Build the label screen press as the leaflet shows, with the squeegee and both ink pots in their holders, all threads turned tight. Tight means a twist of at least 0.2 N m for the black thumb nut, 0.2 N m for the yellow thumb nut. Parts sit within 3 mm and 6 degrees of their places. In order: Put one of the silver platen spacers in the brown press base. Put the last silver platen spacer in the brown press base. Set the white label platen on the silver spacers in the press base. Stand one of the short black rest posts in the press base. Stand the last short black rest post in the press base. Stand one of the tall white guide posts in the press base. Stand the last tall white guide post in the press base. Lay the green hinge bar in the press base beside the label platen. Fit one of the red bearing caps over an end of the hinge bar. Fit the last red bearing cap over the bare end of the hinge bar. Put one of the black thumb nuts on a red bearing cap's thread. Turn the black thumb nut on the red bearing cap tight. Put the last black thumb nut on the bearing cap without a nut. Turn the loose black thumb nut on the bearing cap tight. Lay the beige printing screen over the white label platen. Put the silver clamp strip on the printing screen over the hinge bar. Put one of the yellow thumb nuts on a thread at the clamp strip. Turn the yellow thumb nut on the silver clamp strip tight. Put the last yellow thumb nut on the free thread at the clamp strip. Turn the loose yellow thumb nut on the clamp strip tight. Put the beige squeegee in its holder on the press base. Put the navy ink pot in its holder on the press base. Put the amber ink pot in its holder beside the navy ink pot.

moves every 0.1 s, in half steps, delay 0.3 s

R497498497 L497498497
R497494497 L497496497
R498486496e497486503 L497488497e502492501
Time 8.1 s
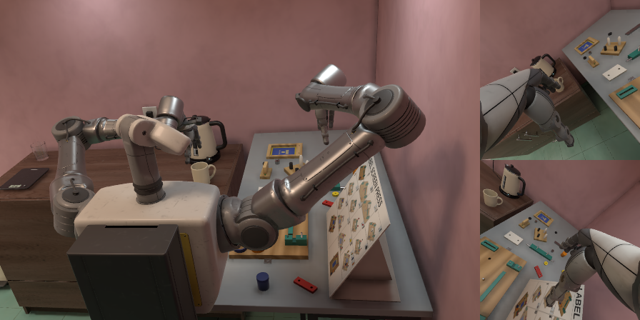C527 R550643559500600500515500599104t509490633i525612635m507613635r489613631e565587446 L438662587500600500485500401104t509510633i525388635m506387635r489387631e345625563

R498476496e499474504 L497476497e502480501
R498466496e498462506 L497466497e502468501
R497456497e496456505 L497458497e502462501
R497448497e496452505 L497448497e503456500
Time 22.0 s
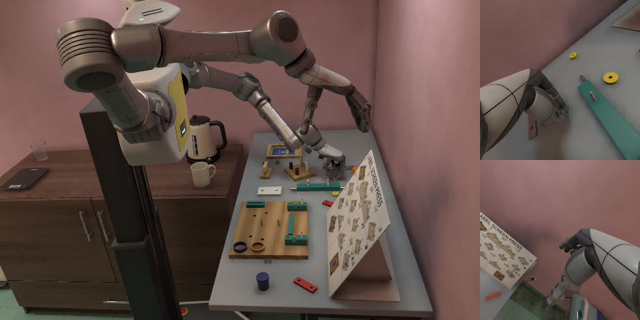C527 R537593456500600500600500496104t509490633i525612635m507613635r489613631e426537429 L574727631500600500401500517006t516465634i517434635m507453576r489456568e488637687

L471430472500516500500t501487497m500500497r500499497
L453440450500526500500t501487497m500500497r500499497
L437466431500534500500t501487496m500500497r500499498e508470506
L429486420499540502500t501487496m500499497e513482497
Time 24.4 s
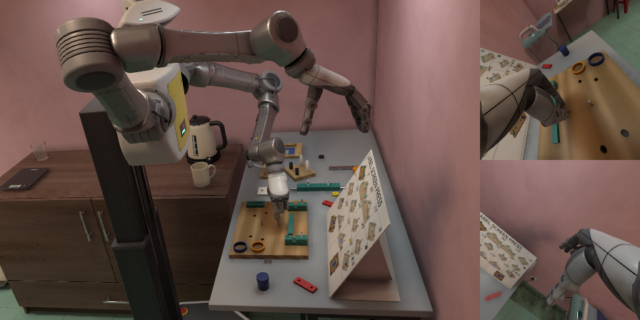C527 R536593456500600500600500496104t509490633i525612635m507613635r489613631e426537429 L507716555500600500492500600006t516465634i517433635m507452568r489453560e511631661

Lt500487496
L500502503496500499500t500487496
L502506501493500499500t500487496
L502508501t500487496
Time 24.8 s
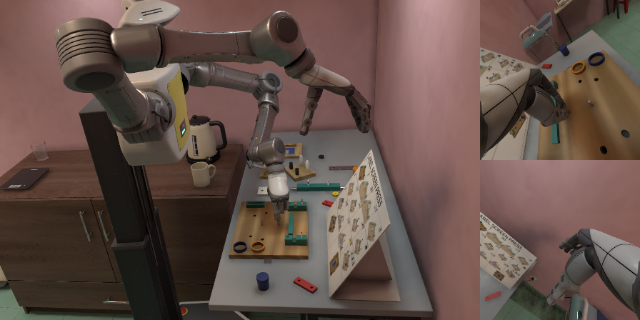C527 R536593456500600500600500496104t509490633i525612635m507613635r489613631e426537429 L507716555500600500492500600006t516465634i517433635m507452568r489453560e511632661

L500508503t500487496
L497508500t500487496
L497510500t500487496
L497510500t500487496
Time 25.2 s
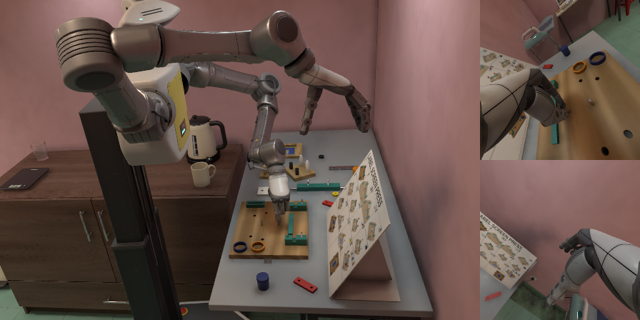C527 R536593456500600500600500496104t509490633i525612635m507613635r489613631e426537429 L508717555500600497492503600006t516465634i517434635m507452568r489453560e509634662

L499508502t500487496
L499508502t500486496
L499510502t500486496
L499510502t500486496
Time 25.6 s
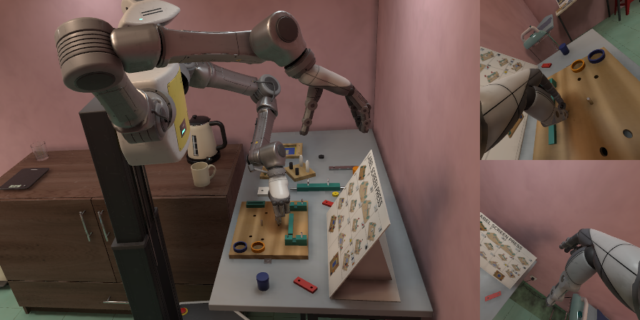C527 R536593456500600500600500496104t509490633i525612635m507613635r489613631e426537429 L508720555500600497492503600006t516466634i517434635m507452568r489453560e509635662

L497508500t500486496
L497508500t500486496
L499508502t500487496
Lt500486496
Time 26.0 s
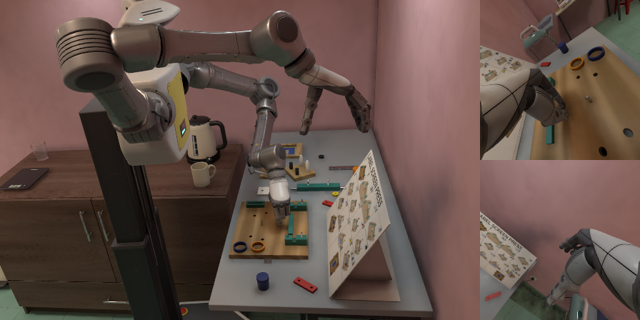C527 R536593456500600500600500496104t509490633i525612635m507613635r489613631e426537429 L508722555500600497492503600006t516465634i517434635m507452568r489453560e508637662

Lt500487496
Lt500487496
Lt500487496
Lt500492498i501508498
L497500503t500499500i500501500
L497498503t500501500i500499500
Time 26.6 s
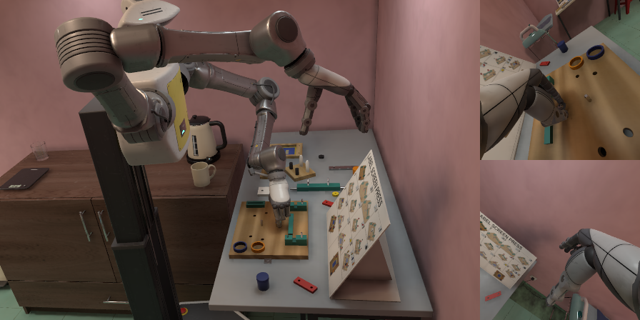C527 R536593456500600500600500496104t509490633i525612635m507613635r489613631e426537429 L508723555500600497492503600006t516466634i517434635m507452568r489453560e507638661

L499498502
L499498502t500501500i500500499
L499496502i500499500
L497492503t500504500i500496500
L497486503t499508499i500492500m500500502r500502504
L497474503t499508500i500492500m500501508r500501505
L497450503m500500508r500501506e522458502
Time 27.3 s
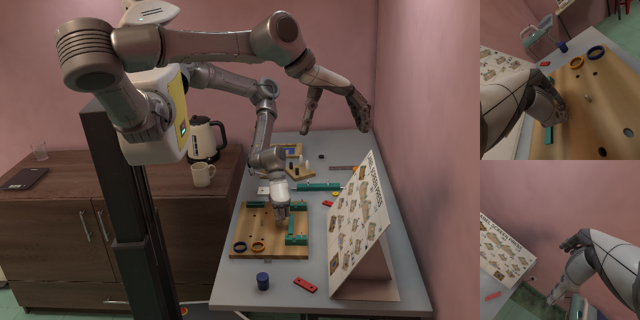C527 R536593456500600500600500496104t509490633i525612635m507613635r489613631e426537429 L508723555500600497492503600010t515468634i517432635m507452568r489453560e508638661

L499436514500496500500m500500507r500501506
L499440546500484500500m500501505
L503456579500472500500r500501504
L503480605500464500500m500500502r500501502
